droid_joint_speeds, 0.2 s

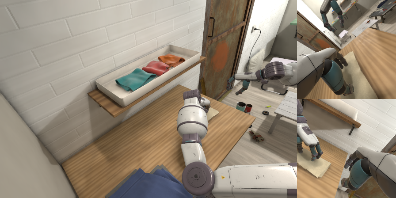R joints 80 49 -50 126 34 -73 54, 717 -116 153, 24 16 -96, 95 18 26, 38, tips 21 29 153, 30 87 155, 5 87 154. L joints 88 45 -59 97 87 -63 -42, 760 130 50, 13 -2 -99, -17 98 -4, 71, tips 21 -12 153, 30 -104 154, 5 -104 154. Torso joints 376. Base. Camera 216 791 844, 70 -36 -61, -53 -84 -11

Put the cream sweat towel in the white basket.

[0.00, 0.00, 0.00, 0.00, 0.00, 0.00, 0.00, 0.68, 0.000, 0.000, 0.000, 0.000, 0.000, 0.000, 0.000, 0.000, 0.000, -0.06, -0.01, 0.00, -0.05, -0.01, 0.05, -0.07, 0.39, 0.000, 0.000, 0.000, 0.000, 0.000, 0.000, 0.000, 0.000, 0.000, 0.000, 0.000, 0.000, 0.00]
